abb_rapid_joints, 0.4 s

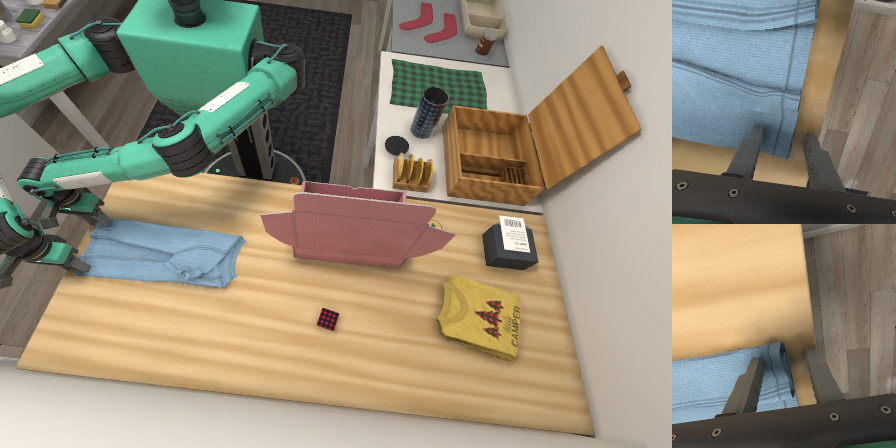R joints 88 43 -94 88 -88 81 44, 661 -242 15, 0 9 -100, 1 -100 -9, 45. L joints 99 -20 -108 66 103 -79 83, 520 -242 16, 5 8 -100, 0 -100 -8, 43. Torso joints 513. Base. Camera 876 444 888, -46 1 -89, -11 99 7
T_ROB_R: MoveAbsJ [88.2,42.8,-93.9,87.8,-87.9,80.8,44.1], vmax, fine, tool0;
T_ROB_R: g_MoveTo 44.7;
T_ROB_L: MoveAbsJ [98.6,-20.3,-108.2,65.9,102.6,-78.8,83.5], vmax, fine, tool0;
T_ROB_L: g_MoveTo 42.8;
Set_torso [512.8];
Set_base [0.0,0.0,0.0];

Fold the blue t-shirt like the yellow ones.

T_ROB_R: MoveAbsJ [87.8,42.5,-94.0,87.4,-88.2,80.4,44.0], vmax, fine, tool0;
T_ROB_R: g_MoveTo 36.7;
T_ROB_L: MoveAbsJ [98.0,-20.2,-108.5,65.7,102.3,-78.5,83.3], vmax, fine, tool0;
T_ROB_L: g_MoveTo 36.5;
